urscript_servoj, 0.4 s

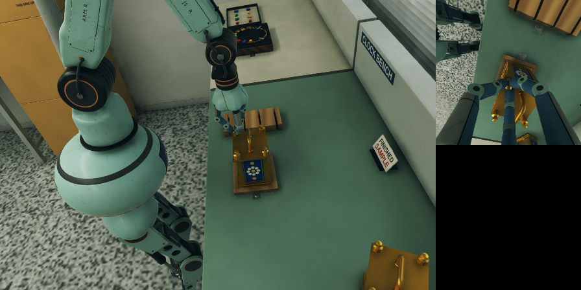R joints 20 18 134 3 25 8, 322 -121 153, -1 0 -100, 86 -52 -1, 7, tips 0 -11 146, 12 4 146, -8 8 146. Torso joints 322. Base. Camera 121 -826 755, 15 73 -66, 93 -34 -17
servoj([0.3569, 0.3169, 2.3361, 0.0551, 0.4350, 0.1381])
rq_move(242)
set_thumb([0.000, -0.011, 0.146])
set_index([0.012, 0.004, 0.146])
set_middle([-0.008, 0.008, 0.146])
set_torso([0.322])
set_base([0.000, 0.000, 0.0000])

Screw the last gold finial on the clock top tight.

servoj([0.3581, 0.3146, 2.3338, 0.0573, 0.4421, 0.1339])
rq_move(234)
set_thumb([0.000, -0.014, 0.146])
set_index([0.014, 0.006, 0.146])
set_middle([-0.011, 0.010, 0.146])
set_base([0.000, 0.000, 0.0001])
